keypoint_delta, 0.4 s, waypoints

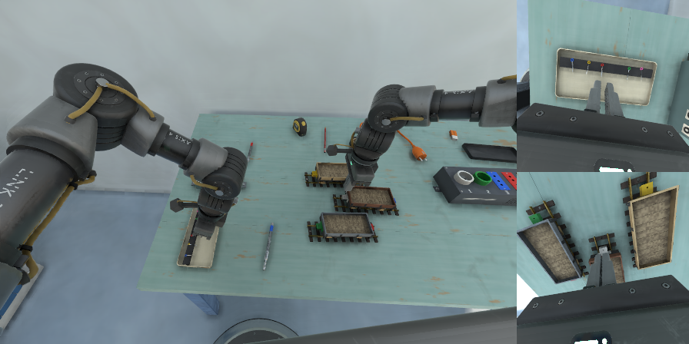R 283 566 419, -1 100 0, 9 0 100, 1. L -163 611 295, -34 94 5, 16 1 99, 9. Base. Head -6 50. Camera 1486, 0 76 64, 100 0 0

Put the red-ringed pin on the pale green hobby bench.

R500501500500499495500499504 L496520504485495496492496486 B500500500
